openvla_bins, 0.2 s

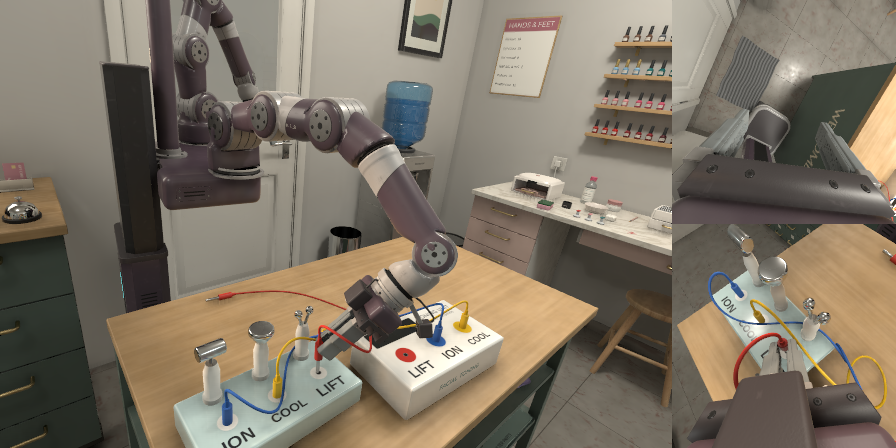R -13 195 592, -73 67 15, -17 -38 91, 13. L -271 -303 1359, 20 89 42, 83 8 -55, 94. Base. Camera 499, 9 -93 -36

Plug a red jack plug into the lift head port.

127 135 131 128 128 128 0 128 128 128 128 128 128 255 128 128 128
